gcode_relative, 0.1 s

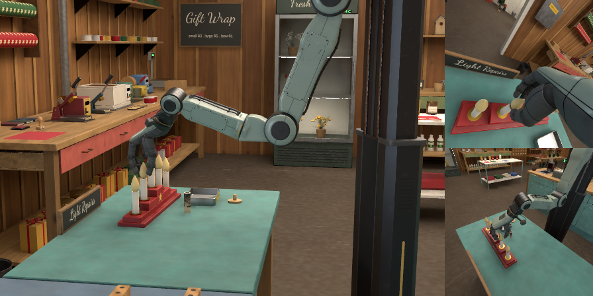R 611 -244 160, -1 -1 -100, 64 -77 0, 29, tips 19 32 148, 31 80 150, 8 80 150, -14 49 77. Camera 703 1741 567, -17 -97 -17, -98 17 0

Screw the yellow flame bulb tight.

G91 G1 X-0.3 Y-0.6 Z-0.7 A-0.2 B0.0 C6.8 S29.3
